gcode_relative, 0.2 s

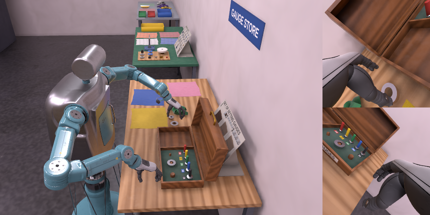R 411 -316 169, 0 1 -100, 97 24 1, 61, tips 15 9 125, 24 85 126, 7 85 126. L 505 341 97, 0 0 -100, -99 13 0, 83, tips 15 2 125, 23 -94 128, 6 -99 125. Base. Camera 552 -1202 1143, -8 84 -53, 100 10 0

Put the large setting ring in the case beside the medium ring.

T2 G91 G1 X-2.0 Y13.9 Z-16.2 A0.0 B0.0 C0.6 S81.1
T2 M100 (thumb) 0.0 -2.1 -0.3
T2 M100 (index) -0.3 -1.1 -0.2
T2 M100 (middle) 0.0 1.5 0.0
